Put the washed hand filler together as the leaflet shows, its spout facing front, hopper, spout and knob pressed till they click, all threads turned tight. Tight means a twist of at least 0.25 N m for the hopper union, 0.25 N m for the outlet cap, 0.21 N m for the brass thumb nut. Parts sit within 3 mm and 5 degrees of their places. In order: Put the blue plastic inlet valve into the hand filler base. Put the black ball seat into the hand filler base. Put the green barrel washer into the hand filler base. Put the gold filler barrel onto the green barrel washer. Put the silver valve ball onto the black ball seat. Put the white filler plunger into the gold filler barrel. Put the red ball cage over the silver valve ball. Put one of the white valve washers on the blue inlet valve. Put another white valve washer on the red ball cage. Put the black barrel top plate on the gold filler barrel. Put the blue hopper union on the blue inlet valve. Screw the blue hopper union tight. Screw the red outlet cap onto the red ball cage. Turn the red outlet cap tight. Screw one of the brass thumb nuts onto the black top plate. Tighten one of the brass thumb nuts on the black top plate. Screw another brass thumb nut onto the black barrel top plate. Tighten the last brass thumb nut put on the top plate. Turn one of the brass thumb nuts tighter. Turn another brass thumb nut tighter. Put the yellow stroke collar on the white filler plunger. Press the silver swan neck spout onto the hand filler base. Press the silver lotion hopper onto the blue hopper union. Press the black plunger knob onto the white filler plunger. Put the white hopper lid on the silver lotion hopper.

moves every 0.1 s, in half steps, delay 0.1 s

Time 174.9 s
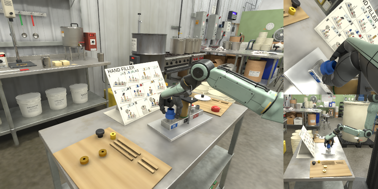C522 R538591420511598514421500562031t519522649i519591650m508552589r486548579e623551343

Rt500506500i500494500
Rt500501500i500494500
Ri501493500
Rt501506499i501494499
Rt501518496i502485496m500500498r500500497
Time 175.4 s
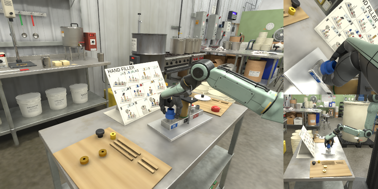C522 R538591420510598514422500562028t519522649i519586651m508552589r486548579e623551343

Rt502528493i503476493m500500496r500500496
Rt502529492i504474492
Rt502528493m500500496r500500497
Rm500500496r500500497
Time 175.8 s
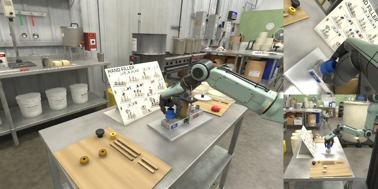C522 R538591420511598514422500562024t520525648i520584650m508552585r487548576e623551343

Rm500500496r500500497
Rm500500496r500501497
hold
R500498500500502500500m500500497r500501497
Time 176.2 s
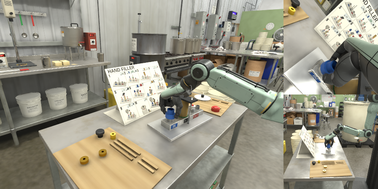C522 R538591420511598514422500562025t520525649i520584650m508552580r487549572e623551343

R498498501500514500500
R498500501500528500500m500501498r500501497
R498498501502536499500
R501498502502538499500
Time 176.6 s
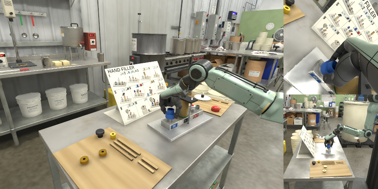C522 R538591420512599512429500570024t517525648i520584650m508552577r486550569e623551343

R501498502500538500500t508528493m500501499r500501499
R501498502500534500500
R501498502500522500500t511528493
hold
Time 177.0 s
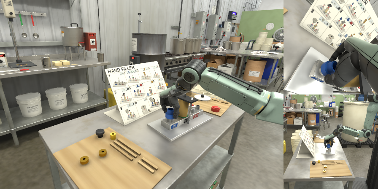C522 R538591420515598509448499585025t513525648i521583650m508554576r486551567e619551345

R503498501
Rt513529493i502476493
Rt510522496i501482496
R500500500500500500500t503507499i500494499
Rt499500500i500501500
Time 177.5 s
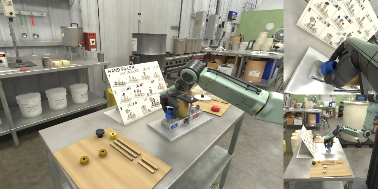C522 R538591420515598509453499588025t513525648i521583650m508554576r486551567e619550345

R500500500t500500499
Rt501500500i500501500
Rt501500500
Rt500498500i500503500
Rt503494500i500508500m500499504r500499504
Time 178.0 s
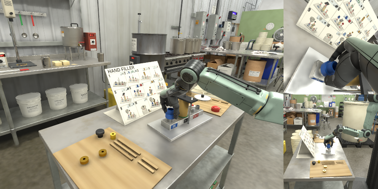C522 R538591420515598509453499588029t512522648i521585650m508554576r486551567e619550345

R500498500t506491500i499511500m500500507r500499506
R500482500t505492500i498511500m500500507r500499507
R501464502t503496500i498506500m499500507r500499507
R509444507m499499506r500499506
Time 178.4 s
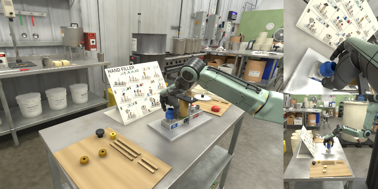C522 R538588420515599509453499588044t518513648i520598650m508554583r487550574e618550345

R520432514500498500500t501500500m500499505r500499504
R533424525498498501500r500499502
R543418530498498501500
R549416531498496501500
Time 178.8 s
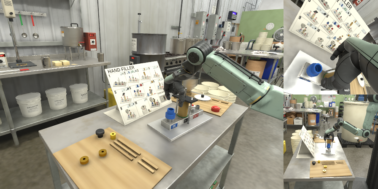C522 R542575423514599509452499588044t519513648i519599650m508552589r487549579e617550347

R551418530498496501500
R552418529497496502500
R555422530497496502500
R563450535497496502500
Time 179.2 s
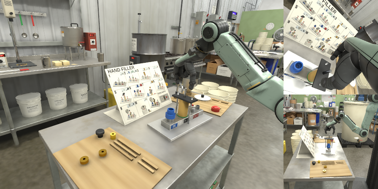C522 R553556430511599508449499586044t519513648i519599650m508552589r487548579e615550352

R573484541498494504500
R578520545498494504500
R576546546498494504500
R571556549497494502500
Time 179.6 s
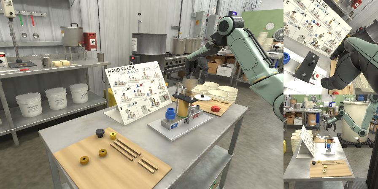C522 R570553440507600506445499583044t519513648i519599650m508552589r487548579e618549355

R569556550497496502500
R567556551498496504500
R568556553499496503500
R570556551499496503500
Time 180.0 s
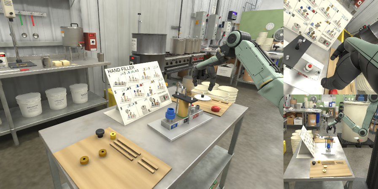C522 R585566451504600503441500581044t519513648i519599650m508552589r487548579e623550355

R571556549499496503500
R570554547499496503500
R570554544499496503500
R573556541498496501500
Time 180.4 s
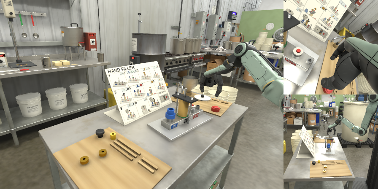C522 R601578462501600501438500579044t519513648i519599650m508552589r487548579e626549359

R571558537500496500500
R559558528500498500500
R542558517500500500500
R524550509
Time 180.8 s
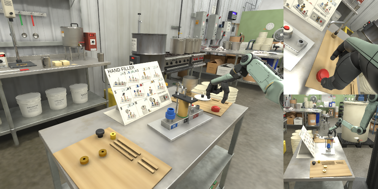C522 R615591469500600500436500577044t519513648i519599650m508552589r487548579e629548364

R509538504
R503520501
hold
R499500498500500500500
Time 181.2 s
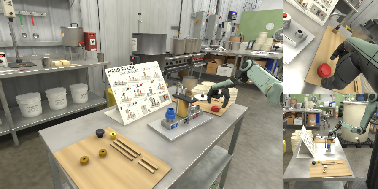C522 R617598470500600500436500577044t519513648i519599650m508552589r487548579e630548365

hold
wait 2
R500520500t500505500i500496500
R500536500500498500500t500506500i500495500
R500534500i500495500
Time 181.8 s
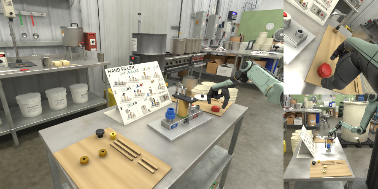C522 R617599470500600500436500577044t519513648i519599650m508552589r487548579e630548365

R500520500t500504500i500495500
R500510500t500504500i500495500
Ri500495500
Rt500503500i500495500
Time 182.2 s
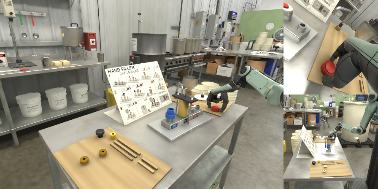C522 R617605470500600500436500577033t519520648i519591650m508552589r487548579e630548365

Rt500503500i500495500
Rt501503500i501495500
Rt501504500i501495500
Rt501503500
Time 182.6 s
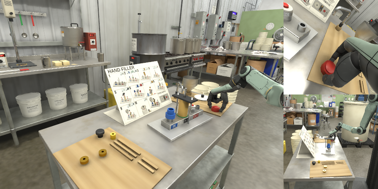C522 R617605470500600500436500577027t519523648i520586650m508552589r487548579e630548365

Rt501508499i501492498m500500497r500500497
Rt501512498i501488497m500500496r500500496
Rm500500496
Rt500513498i501488498m500500496r500500497
Rm500500496r500500497
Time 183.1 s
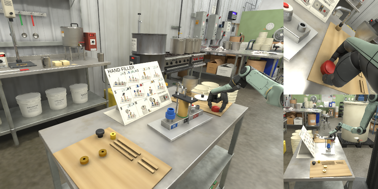C522 R617605470500600500436500577026t520524648i520584650m508552585r487548575e630548365

R500496500m500500496r500500497
R500482500t501513498i502487497m500500496r500501497
R495462499
R484444496m500500497r500501497
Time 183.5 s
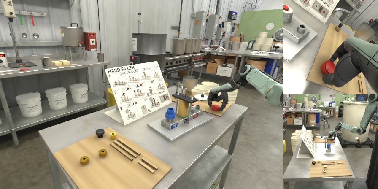C522 R617604470500600500436500577025t519524648i520584650m508553580r487549572e630548365

R470434492
R448434487m500501498r500501497
R429438479498500501500
R421440472
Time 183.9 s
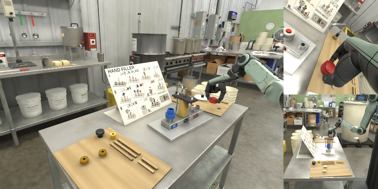C522 R608588468500600500436500577026t519524648i520584650m508553577r487550568e628548363

R421442468
R419450462
R416460457498500501500
R417474449
